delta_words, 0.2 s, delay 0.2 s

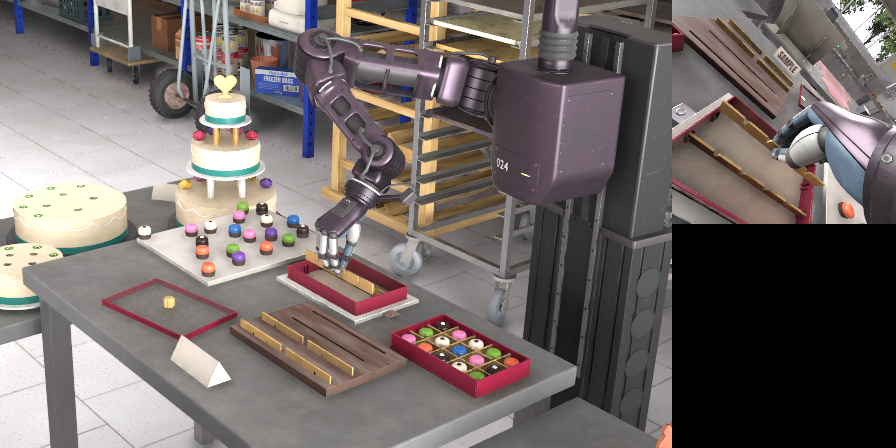R 27 776 1752, -4 100 -3, -76 -5 -64, 1, tips 12 32 104, 20 45 105, 5 45 106, -8 34 54, -18 33 48. Base. Camera 828, 1 37 93, 100 -3 0

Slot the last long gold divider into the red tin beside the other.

R down 8 tipaway 0 close 1t500502499i500499500m500499499r500500501l500500500
